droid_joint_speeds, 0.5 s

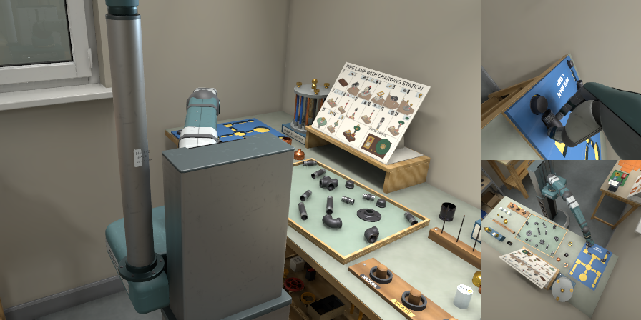R joints 28 73 42 22 -36, 767 -382 33, 0 -39 -92, 100 0 0, 8, tips 15 30 124, 15 61 126, 7 45 63. Torso joints 664. Base. Camera -770 369 743, 79 -46 -41, -49 -87 3

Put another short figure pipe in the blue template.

[0.00, 0.00, 0.00, 0.00, 0.00, 0.79, 0.002, -0.015, 0.000, 0.000, 0.022, 0.000, 0.000, -0.002, 0.011, 0.000, 0.000, 0.000, 0.000]
